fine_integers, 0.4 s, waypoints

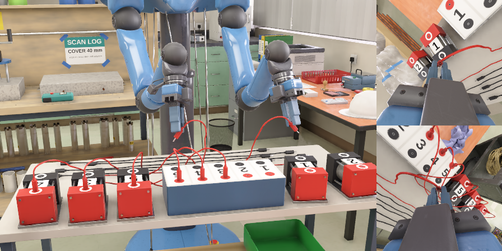R 650 -90 1040, 43 -3 -90, 77 -51 38, 13. L 646 266 1038, 42 12 -90, -76 -49 -42, 13. Base. Camera 1793 -228 1399, -95 14 -29, 15 99 -1
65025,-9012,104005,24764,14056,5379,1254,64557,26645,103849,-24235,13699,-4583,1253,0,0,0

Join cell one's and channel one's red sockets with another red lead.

70260,4791,103558,28087,12733,5959,0,70589,27571,103440,-28117,12325,-6522,35,-6,2,0
